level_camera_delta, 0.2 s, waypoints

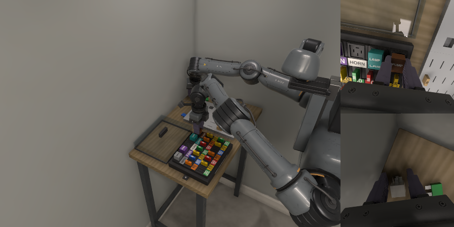R 82 927 1290, -6 96 28, 100 6 -1, 41. L 82 872 917, 0 100 0, 57 0 82, 27. Base. Camera 948, -4 64 77, 100 7 0

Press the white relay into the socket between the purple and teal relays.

R501501500500500500482 L500504499500500500473 B500500500
